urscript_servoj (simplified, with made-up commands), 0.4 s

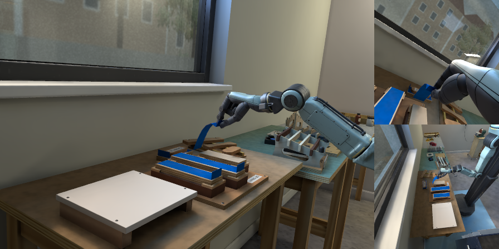R joints -4 -10 132 -18 -52 22, 593 -1 131, 58 -5 -81, 78 -23 58, 0, tips 20 50 148, 22 64 150, 8 54 76, -13 52 67. Torso joints 822. Base. Camera 162 986 304, 49 -85 -18, -86 -51 8
servoj([-0.0729, -0.1664, 2.2978, -0.3184, -0.9015, 0.3866])
rq_move(255)
set_thumb([0.020, 0.050, 0.148])
set_index([0.022, 0.064, 0.150])
set_middle([0.008, 0.054, 0.076])
set_ring([-0.013, 0.052, 0.067])
set_torso([0.822])
set_base([0.000, 0.000, 0.0000])

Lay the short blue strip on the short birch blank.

servoj([-0.0992, -0.2447, 2.3811, -0.3258, -1.0007, 0.3861])
set_thumb([0.022, 0.060, 0.145])
set_index([0.024, 0.053, 0.145])
set_middle([0.008, 0.053, 0.076])
set_ring([-0.013, 0.051, 0.067])
set_base([0.000, 0.000, 0.0001])
